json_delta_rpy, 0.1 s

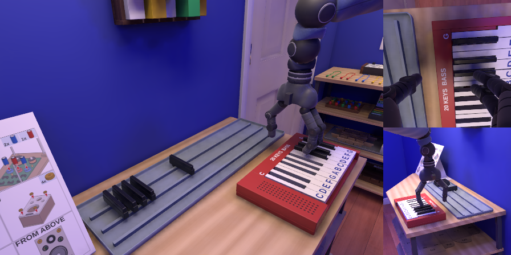R 726 -313 74, -1 -1 -100, -100 7 1, 101, tips 0 -63 177, 15 62 177, -15 61 178. Base. Camera 442 356 438, 66 -61 -43, -69 -72 -3

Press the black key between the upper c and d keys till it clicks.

{"arm": {"position": {"x": -0.1, "y": 0.2, "z": 6.2}, "rotation": {"roll": 0.2, "pitch": 0.4, "yaw": -0.2}, "grip": 0.71, "thumb": {"thumb_x": 0.0, "thumb_y": -4.0, "thumb_z": 0.0}, "index": {"index_x": 0.0, "index_y": 4.9, "index_z": 0.3}, "middle": {"middle_x": 0.0, "middle_y": 4.0, "middle_z": 0.0}}}
